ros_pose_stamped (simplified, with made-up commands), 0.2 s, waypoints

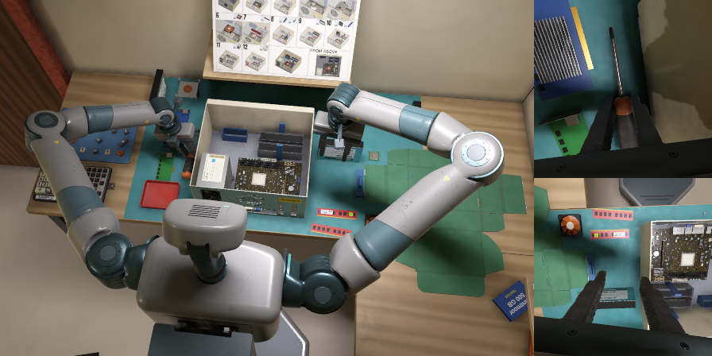R 500 -258 1128, 0 0 -100, 17 99 0, 55. L 594 214 873, -1 -22 -97, -3 -97 22, 26. Base. Camera -239 -163 2401, 45 6 -89, 11 -99 -1
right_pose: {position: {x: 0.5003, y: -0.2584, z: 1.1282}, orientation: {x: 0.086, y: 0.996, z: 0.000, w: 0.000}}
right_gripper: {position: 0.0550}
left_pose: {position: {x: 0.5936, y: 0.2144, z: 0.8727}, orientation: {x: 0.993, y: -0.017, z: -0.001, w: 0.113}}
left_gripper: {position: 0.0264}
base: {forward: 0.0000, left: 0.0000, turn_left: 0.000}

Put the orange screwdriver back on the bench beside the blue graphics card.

right_pose: {position: {x: 0.5007, y: -0.2583, z: 1.1280}, orientation: {x: 0.086, y: 0.996, z: 0.000, w: 0.000}}
left_pose: {position: {x: 0.5936, y: 0.2144, z: 0.8707}, orientation: {x: 0.993, y: -0.017, z: -0.002, w: 0.113}}
left_gripper: {position: 0.0000}
base: {forward: 0.0001, left: -0.0001, turn_left: 0.000}
